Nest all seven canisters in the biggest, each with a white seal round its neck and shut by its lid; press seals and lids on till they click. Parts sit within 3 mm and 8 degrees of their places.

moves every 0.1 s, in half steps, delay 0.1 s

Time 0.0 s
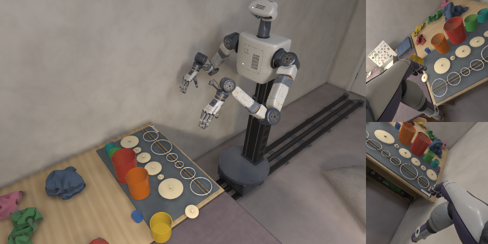C539 R509742640500600500422500438096t515488623i521606624m504606625r487607622l472604602e552741719 L533723525500600500578500562096t515512623i521394624m504394625r487393622l472396602e618725535

hold
B500500502
B501500507
B502500515
B503500524
B504500531
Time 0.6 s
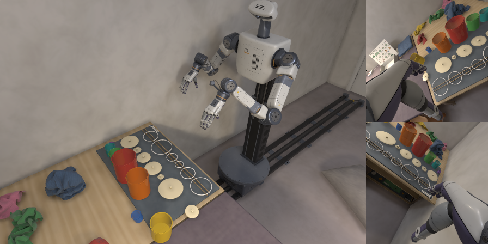C539 R509742637500600500423500436096t515488623i521606624m504606625r487607622l472604602e549741715 L536723522500600500577500564096t515512623i521394624m504394625r487393622l472396602e622725535

B505500538
B506499546
B507499552
B508499559
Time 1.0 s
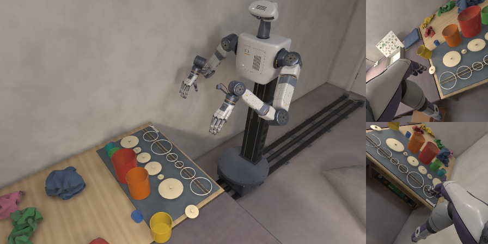C539 R509742621500600500432500427096t515488623i521606624m504606625r487607622l472604602e539741702 L550723510500600500568500573096t515512623i521394624m504394625r487393622l472396602e634725533

B509499563
B510498569
B510497574
B511496577
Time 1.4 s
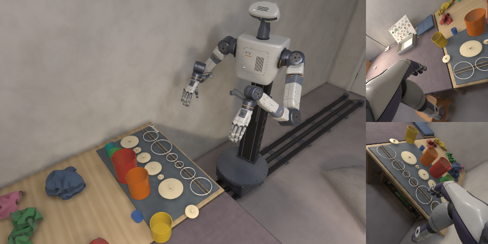C539 R512742599500600500445500417096t515488623i521606624m504606625r487607622l472604602e529741687 L570723497500600500555500583096t515512623i521394624m504394625r487393622l472396602e648725533

B511496580
B512495584
B512493585
B512492586
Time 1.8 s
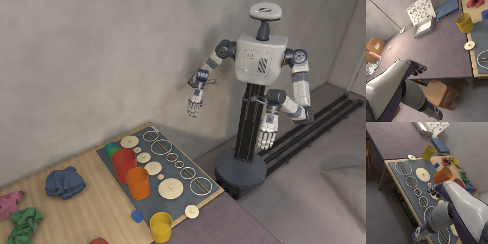C539 R523742568500600500468500405096t515488623i521606624m504606625r487607622l472604602e515741653 L606723484500600500532500595096t515512623i521394624m504394625r487393622l472396602e674725541

B511492586
B511492588
B510491585
B509490584
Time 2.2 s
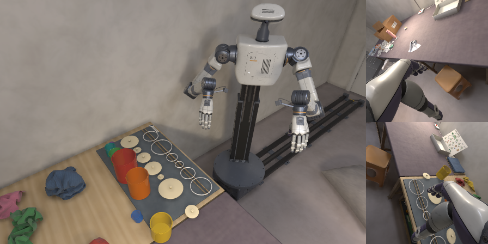C539 R540742542500600500493500400096t515488623i521606624m504606625r487607622l472604602e511741623 L641723482500600500507500600096t515512623i521394624m504394625r487393622l472396602e693725554

B508491582
B507491577
B506491574
B505491569
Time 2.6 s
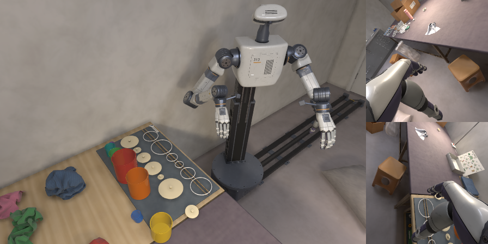C539 R557742525500600500514500401096t515488623i521606624m504606625r487607622l472604602e512741602 L669723487500600500486500599096t515512623i521394624m504394625r487393622l472396602e703725566

B504492565
B503492559
B503493554
B502494546
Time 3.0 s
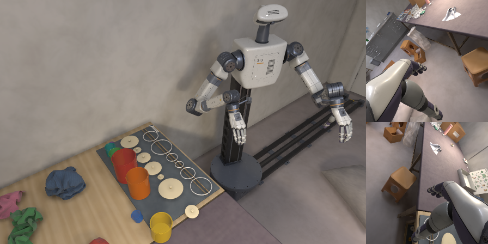C539 R578742513500600500535500406096t515488623i521606624m504606625r487607622l472604602e518741577 L695723500500600500466500594096t515512623i521394624m504394625r487393622l472396602e712725586

B501495540
B501496532
B501497525
B501498517
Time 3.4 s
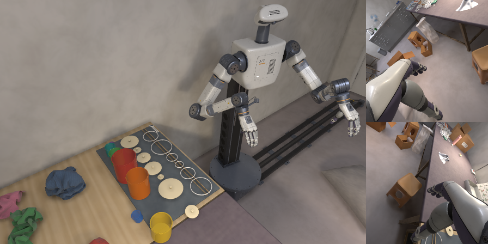C539 R589742509500600500545500411096t515488623i521606624m504606625r487607622l472604602e522741567 L707723509500600500455500590096t515512623i521394624m504394625r487393622l472396602e714725595

B500499509
hold
hold
hold
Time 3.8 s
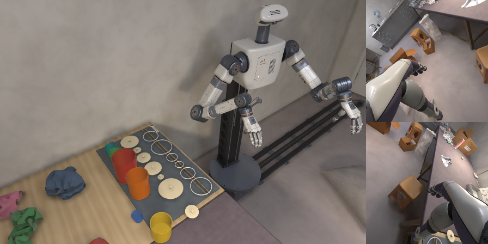C539 R592742509500600500547500412096t515488623i521606624m504606625r487607622l472604602e523741565 L710723511500600500453500588096t515512623i521394624m504394625r487393622l472396602e715725597

hold
hold
hold
Ri501500500r500492501l500499501
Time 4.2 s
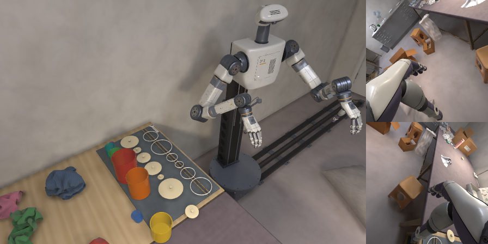C539 R592742509500600500547500412096t515488623i521606624m504606625r487607622l472604602e523741565 L710724511500600500453500588096t515512623i521394624m504394625r487393622l472396602e715725597

Ri502500500m501500500r500462496l502480507
Rm502500500r502438471l505448498
Ri502500500m502500500r503449450l507439471
Rr503477453l505462452
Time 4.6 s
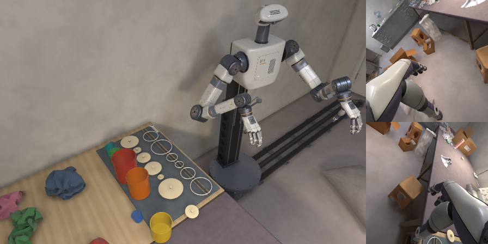C539 R592742509500600500547500412096t515488623i523605624m505606625r488551604l475563606e523741565 L709723511500600500453500588096t515512623i521394624m504394625r487393622l472396602e715725597

Rl502489465
Rr500500492l500501484
hold
R493498493t500511501i500485501m500488500r500500499l500500497 L500496507
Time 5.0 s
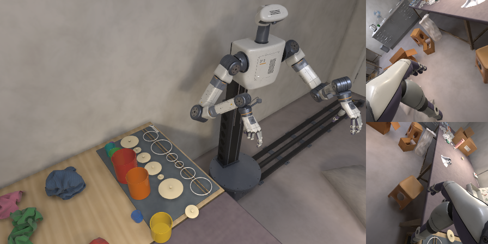C539 R592742509500600500547500412096t515488623i524605624m506606625r490540567l479539562e523741565 L709723511500600500453500588096t515512623i521394624m504394625r487393622l472396602e715725597

R480494482t500512501 L503490518
R460494465502500503500t500514501i500488500m500488500 L503480535
R437498447506502508500t500505500m500495500 L503468552
R418502433507504513500t500505500i500498500m500495500 L505456573
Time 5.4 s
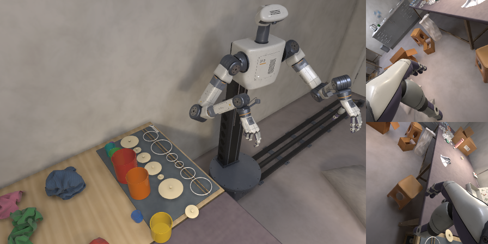C539 R586741504499600501547502412074t515502625i524589625m506593625r490540567l478539560e519738564 L710721516500600500453500588096t515512623i521394624m504394625r487393622l472396602e717725599

R410502429508504514500i500498500m500499500 L507448586e540484535
R405502430509504516500t500515500i499493500m500493499r500500498l501500498 L509442595e564464548
R405498433508504519500t500505500i500497500m500497500r500500499l501500500 L509438599e578444557
R403494437507502520500t500498500i500502500m500499500 L509440599e583428568
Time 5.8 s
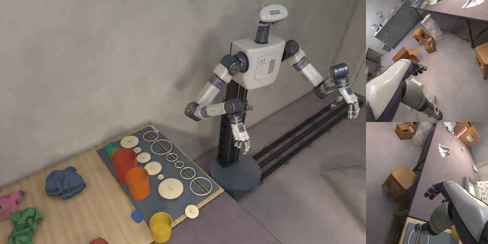C539 R567742490489599508544512411059t515511625i523584625m506587625r490540565l479539559e512731559 L711710533500600499453501588096t515512623i521394624m504394625r487393622l472396602e728719608

R401490438505502521500r500500501l500500501 L509440599e580418578
R401490441505502521500 L508444593e568420577
R402486442504504522500 L507450581e549432568
R400484443499504523500 L505460563e536444558
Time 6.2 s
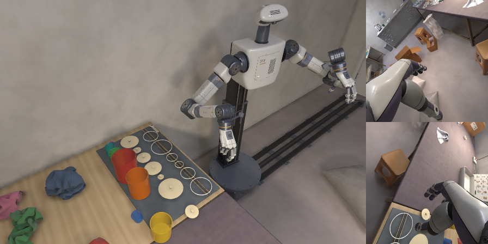C539 R546740478475596513540522411066t515506625i524588625m506588625r490540566l479539560e506721553 L713698553501600499453501588096t515512623i521394624m504394625r487393622l472396602e742704624

R400480446497502524500 L504472544e527452547
R399478449495502523500 L503482528e517464534
R402474452493504525500
R401472455490504524500
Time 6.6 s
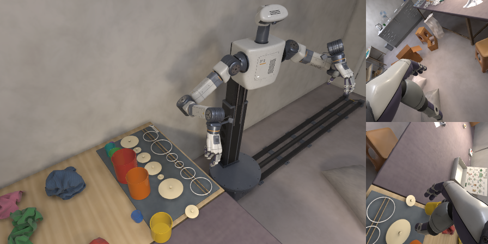C539 R525735467460591512534526410066t515506625i524588625m506588625r490540566l479539560e501713551 L714693561500600500453500588096t515512623i521394624m504394625r487393622l472396602e746697631

R400468456487502524500
R398466460485502523500
R397462463483504524500
R400460466482506523500
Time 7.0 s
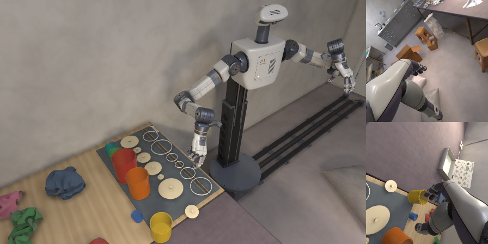C539 R504728459446584506527524407066t515506625i524588625m506588625r490540566l479539560e498707551 L714693561500600500453500588096t515512623i521394624m504394625r487393622l472396602e746697631

R400456466481506521500
R399456469480504520500
R399454472480504520500
R400452473478506518500
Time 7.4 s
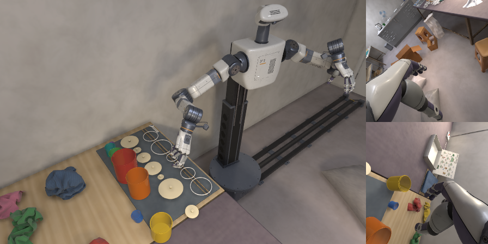C539 R482719452435576497521515403066t515506625i524588625m506588625r490540566l479539560e496704552 L714693561500600500453500588096t515512623i521394624m504394625r487393622l472396602e746697631

R399450476480506517500
R404450480482504516500
R411454482484504512500
R426466486489504508500
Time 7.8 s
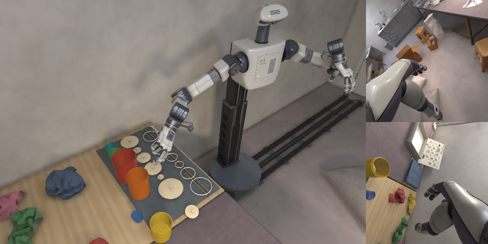C539 R462708447426567491516504401066t515506625i524588625m506588625r490540566l479539560e495701551 L714693561500600500453500588096t515512623i521394624m504394625r487393622l472396602e746697631

R444480491493502505500
R467490494
R486498498498500501500
hold
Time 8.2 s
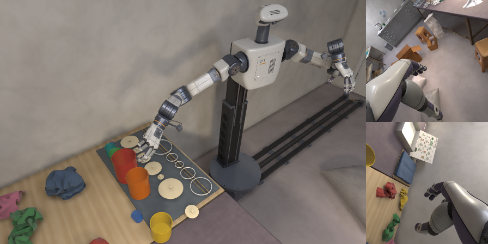C539 R451705446425565489515500401066t515506625i524588625m506588625r490540566l479539560e494699550 L714693561500600500453500588096t515512623i521394624m504394625r487393622l472396602e746697631

hold
hold
hold
R500502500 L500502500
R500508500e497504502 L500508500e500506500
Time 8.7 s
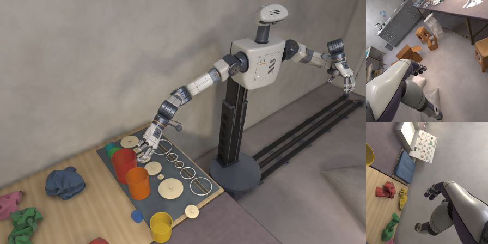C539 R451705446424564489515500401066t515506625i524588625m506588625r490540566l479539560e495699550 L714693561500600500453500588096t515512623i521394624m504394625r487393622l472396602e746697631

R500516500e497512502 L500516500e500514500
R500524500e498522501 L500524500e500524500
R500530500e500532500 L500530500e500532500
R500540500e500540500 L500540500e500540500
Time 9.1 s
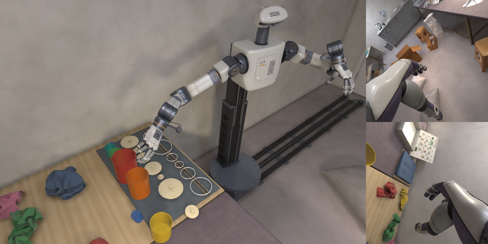C539 R451708446424564489515500401066t515506625i524588625m506588625r490540566l479539560e494703551 L714697561500600500453500588096t515512623i521394624m504394625r487393622l472396602e746702631

R500548500e500546500 L500548500e500546503
R500554500e501550502 L500554500e499548506
R500552500e501548502 L500552500e499548506
R500544500e500544500 L500546500e500544503
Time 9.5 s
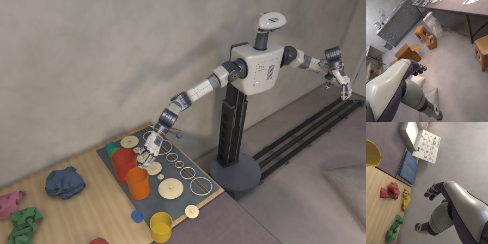C539 R451717446424564489515500401066t515506625i524588625m506588625r490540566l479539560e494711551 L714706561500600500453500588096t515512623i521394624m504394625r487393622l472396602e746709632

R500544500e500542500 L500544500e500544500
R500546500e500546500 L500546500e500544500
R500546500e500546500 L500544500e500544500
R500542500e500544500 L500542500e500544497
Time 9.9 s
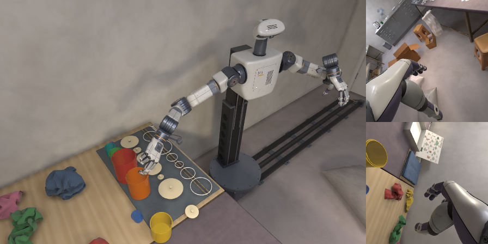C539 R451728446424564489515500401066t515506625i524588625m506588625r490540566l479539560e494722551 L714716561500600500453500588096t515512623i521394624m504394625r487393622l472396602e746720632

R500544500e500544500 L500542500e499544498
R500542500e500542500 L500542500e500542500
R500542500e500542500 L500542500e500542500
R500542500e500542500 L500544500e500544500
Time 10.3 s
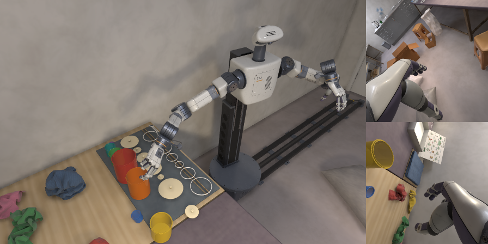C539 R451737446424564489515500401066t515506625i524588625m506588625r490540566l479539560e494731551 L714725561500600500453500588096t515512623i521394624m504394625r487393622l472396602e746729632

R500542500e500544500 L500544500e500544500
R500544500e500544500 L500544500e500544500
R500542500e500542500 L500540500e500542497
R500544500e500542500 L500542500e500542500
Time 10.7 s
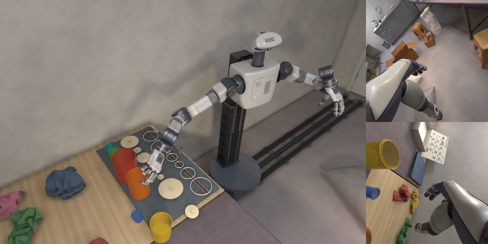C539 R451744446424564489515500401066t515506625i524588625m506588625r490540566l479539560e494738551 L714733561500600500453500588096t515512623i521394624m504394625r487393622l472396602e746736632

R500544500e500544500 L500544500e500542500
R500544500e500544500 L500546500e501544502
R500542500e500544500 L500542500e500544497
R500544500e500544500 L500544500e499544498
